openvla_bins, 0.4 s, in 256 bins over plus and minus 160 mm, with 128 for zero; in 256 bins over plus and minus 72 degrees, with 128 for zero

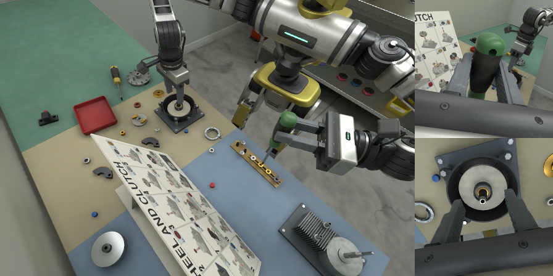R -112 -148 685, -5 56 83, -65 -65 40, 54. L 150 -18 397, -94 -27 19, 33 -78 54, 31. Base. Camera 594, 5 -55 -83

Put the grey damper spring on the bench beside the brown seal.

132 146 158 128 128 128 109 128 128 128 128 128 128 0 128 128 128
